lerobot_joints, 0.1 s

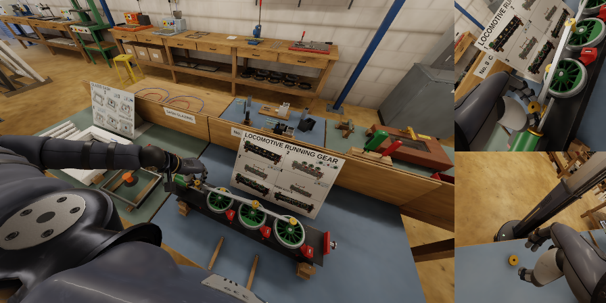R joints 56 89 -103 105 108 -69 -137, 208 -433 77, 0 0 -100, -77 64 0, 38, tips 15 20 124, 23 73 125, 6 74 125, -10 40 66, -21 39 59. L joints 73 93 -105 136 51 -32 24, 352 284 187, 0 0 -100, -83 56 0, 17, tips 16 -28 124, 23 -60 126, 6 -60 125, -10 -43 56, -22 -42 51. Torso joints 850. Base. Camera 121 35 720, 60 30 -74, 45 -89 0
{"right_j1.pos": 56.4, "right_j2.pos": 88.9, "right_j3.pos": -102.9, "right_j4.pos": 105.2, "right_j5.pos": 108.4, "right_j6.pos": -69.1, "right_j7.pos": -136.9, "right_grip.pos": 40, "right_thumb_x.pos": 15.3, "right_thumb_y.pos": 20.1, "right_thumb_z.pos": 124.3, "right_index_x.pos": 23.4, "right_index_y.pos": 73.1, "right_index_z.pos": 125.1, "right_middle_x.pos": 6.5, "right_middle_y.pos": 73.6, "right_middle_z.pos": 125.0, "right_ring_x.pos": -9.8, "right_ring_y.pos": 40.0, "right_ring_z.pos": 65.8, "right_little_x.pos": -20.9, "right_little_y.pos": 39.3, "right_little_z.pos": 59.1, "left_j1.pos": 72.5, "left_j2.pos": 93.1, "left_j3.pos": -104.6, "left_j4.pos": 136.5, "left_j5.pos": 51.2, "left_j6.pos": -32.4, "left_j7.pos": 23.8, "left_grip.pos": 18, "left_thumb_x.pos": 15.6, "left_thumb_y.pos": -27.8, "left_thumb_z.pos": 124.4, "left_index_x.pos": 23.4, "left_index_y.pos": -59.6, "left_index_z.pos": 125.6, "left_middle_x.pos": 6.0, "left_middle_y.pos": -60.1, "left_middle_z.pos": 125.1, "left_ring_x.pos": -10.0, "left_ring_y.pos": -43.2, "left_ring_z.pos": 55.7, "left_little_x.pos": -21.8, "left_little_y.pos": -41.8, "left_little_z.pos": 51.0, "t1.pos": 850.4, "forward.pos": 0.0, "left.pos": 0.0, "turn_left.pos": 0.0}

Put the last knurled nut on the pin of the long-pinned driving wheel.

{"right_j1.pos": 55.9, "right_j2.pos": 88.4, "right_j3.pos": -103.2, "right_j4.pos": 104.7, "right_j5.pos": 108.3, "right_j6.pos": -68.3, "right_j7.pos": -137.2, "right_grip.pos": 40, "right_thumb_x.pos": 14.9, "right_thumb_y.pos": 20.0, "right_thumb_z.pos": 124.2, "right_index_x.pos": 23.5, "right_index_y.pos": 73.1, "right_index_z.pos": 125.0, "right_middle_x.pos": 6.5, "right_middle_y.pos": 72.9, "right_middle_z.pos": 124.8, "right_ring_x.pos": -9.9, "right_ring_y.pos": 40.0, "right_ring_z.pos": 65.8, "right_little_x.pos": -21.4, "right_little_y.pos": 39.6, "right_little_z.pos": 59.3, "left_j1.pos": 72.6, "left_j2.pos": 93.1, "left_j3.pos": -104.5, "left_j4.pos": 136.5, "left_j5.pos": 51.3, "left_j6.pos": -32.4, "left_j7.pos": 23.8, "left_grip.pos": 2, "left_thumb_x.pos": 16.5, "left_thumb_y.pos": -44.8, "left_thumb_z.pos": 119.4, "left_index_x.pos": 21.3, "left_index_y.pos": -47.4, "left_index_z.pos": 121.2, "left_middle_x.pos": 6.0, "left_middle_y.pos": -53.1, "left_middle_z.pos": 121.9, "left_ring_x.pos": -10.2, "left_ring_y.pos": -43.5, "left_ring_z.pos": 55.5, "left_little_x.pos": -21.1, "left_little_y.pos": -40.9, "left_little_z.pos": 51.8, "t1.pos": 850.3, "forward.pos": 0.0, "left.pos": 0.0, "turn_left.pos": 0.0}
